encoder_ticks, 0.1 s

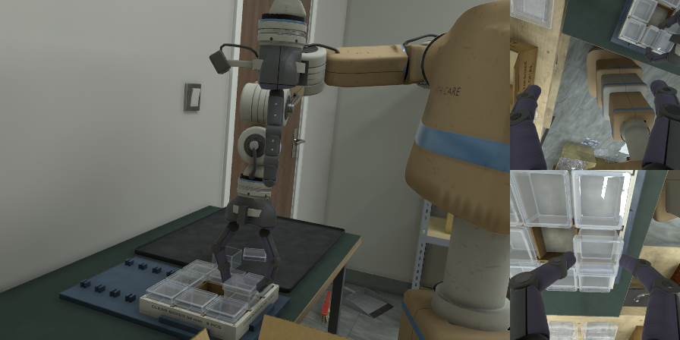R joints 86 -5 -111 73 -62 0 10, 395 -15 75, 5 13 -99, -93 37 0, 48, tips 0 -30 146, 0 35 145. L joints 129 18 -112 106 -71 33 -93, 363 163 315, 0 0 -100, 0 -100 0, 126, tips 0 75 146, 0 -74 147. Torso joints 560. Base. Camera 364 776 422, 3 -98 -19, -100 -4 8
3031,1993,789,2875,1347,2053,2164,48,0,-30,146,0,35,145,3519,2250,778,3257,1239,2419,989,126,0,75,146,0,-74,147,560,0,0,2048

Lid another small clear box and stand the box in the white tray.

3008,1988,776,2855,1365,2042,2151,33,0,-10,140,0,5,137,3519,2250,778,3258,1239,2419,989,126,0,75,146,0,-74,147,560,0,0,2048
